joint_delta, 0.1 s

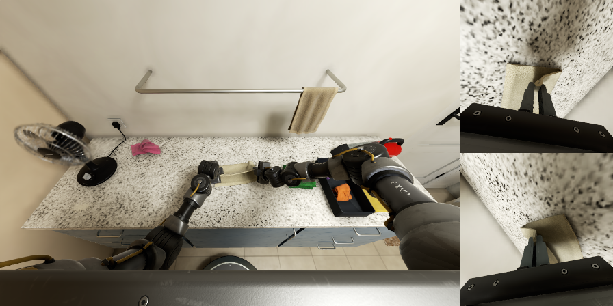R joints 67 25 -124 82 2 -34 35, 617 -144 311, 65 28 -71, -75 9 -66, 3. L joints 17 -5 -25 80 9 -71 -63, 585 68 310, 44 -11 -89, 89 19 42, 11. Torso joints 938. Base. Head 0 50. Camera 127 0 1042, 64 0 -77, 0 -100 0

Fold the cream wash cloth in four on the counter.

R474505503501544481463497 L492501495502502498502496 B500500500 E500500
